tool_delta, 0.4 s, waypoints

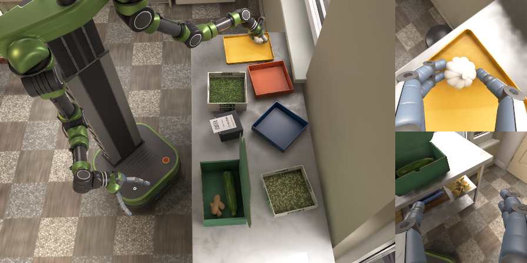R -323 1472 526, 72 58 -39, -48 0 -88, 126, tips 0 -75 146, 12 74 147, -12 74 147. L 278 1606 1516, 26 91 32, 76 1 -65, 49, tips 0 34 145, 12 -32 147, -12 -34 147. Base. Camera 1634, -4 87 49, 100 5 0

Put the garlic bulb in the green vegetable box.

R500500500 L505500488500500500484t500488497i500509498m500509498 B500500500
